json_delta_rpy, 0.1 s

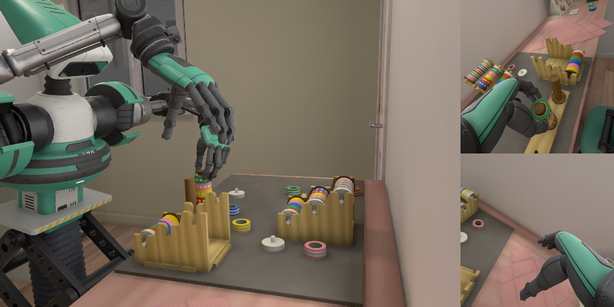R 553 -183 1159, 0 0 -100, 100 0 0, 96, tips 15 -12 123, 21 106 124, 4 106 125, -13 107 122, -28 104 102. L 358 188 985, -19 -24 -95, -80 59 1, 47, tips 15 -15 124, 24 -77 126, 6 -77 125, -10 -41 64, -21 -39 58. Base. Camera 878 -763 1260, -41 89 -20, 91 41 -4

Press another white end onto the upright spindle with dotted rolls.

{"left": {"position": {"x": 3.7, "y": 8.7, "z": 8.0}, "rotation": {"roll": 0.6, "pitch": -0.8, "yaw": -1.5}, "grip": 0.69, "thumb": {"thumb_x": 0.0, "thumb_y": 3.1, "thumb_z": 0.0}, "index": {"index_x": 0.0, "index_y": -3.3, "index_z": 0.0}, "middle": {"middle_x": 0.0, "middle_y": -3.8, "middle_z": 0.0}, "ring": {"ring_x": 0.0, "ring_y": 0.0, "ring_z": 1.8}}}
